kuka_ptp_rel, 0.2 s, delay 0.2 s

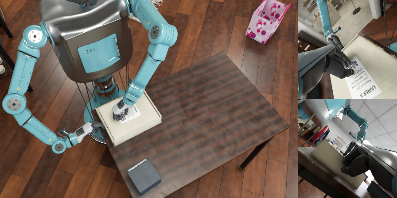R joints 51 48 -94 70 -1 64 44, 378 -153 48, 0 73 -68, 0 68 73, 8, tips 15 35 124, 21 59 126, 4 58 125. L joints 108 0 -144 97 -36 7 133, 381 -23 80, 0 10 -99, 2 99 10, 18, tips 15 -31 125, 21 -64 126, 4 -63 126. Torso joints 361. Base. Camera 1041 -193 1334, -46 23 -86, 48 88 -2

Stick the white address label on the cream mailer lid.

R: PTP_REL {A1 0.01, A2 -0.05, A3 0.00, A4 -0.09, A5 0.00, A6 0.04, A7 0.02}
R: GRIP(8.7)
L: PTP_REL {A1 -0.35, A2 0.14, A3 0.35, A4 -0.76, A5 -0.01, A6 0.69, A7 -0.26}
L: GRIP(20.8)
L: SET_index({index_x -0.6, index_y 1.1, index_z -0.1})
